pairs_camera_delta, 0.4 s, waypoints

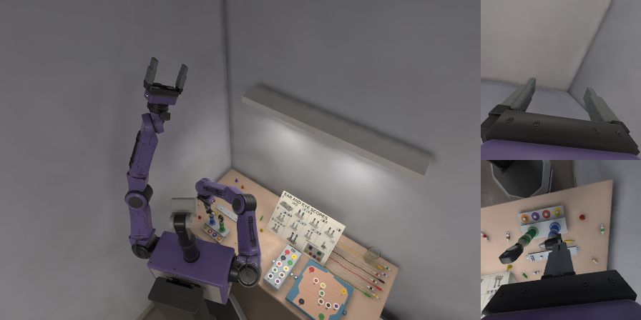R -195 282 1634, 2 67 74, -78 -45 43, 2. L -220 -293 849, 40 -80 -46, 70 -6 71, 94. Base. Camera 1577, -1 -68 -73

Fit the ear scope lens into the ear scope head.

R: position x=+0 y=+6 z=+7 grip=-2 | L: position x=+0 y=+0 z=+0 | base forward=+0 left=+0 turn_left=+0.0
